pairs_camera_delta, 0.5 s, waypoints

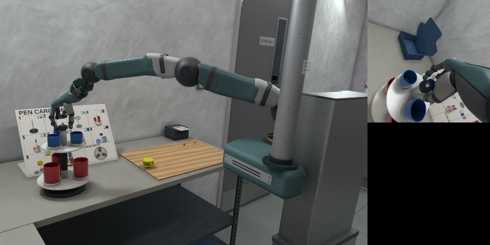R -456 12 1109, -7 97 24, -97 -12 21, 16, tips 1 25 124, 28 69 125, 7 44 67. Camera 564, 7 -97 -24

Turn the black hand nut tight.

position x=+0 y=+0 z=+0 grip=-16 thumb thumb_x=+9 thumb_y=+17 thumb_z=-1 index index_x=-4 index_y=-18 index_z=-4 middle middle_x=+0 middle_y=+0 middle_z=+2
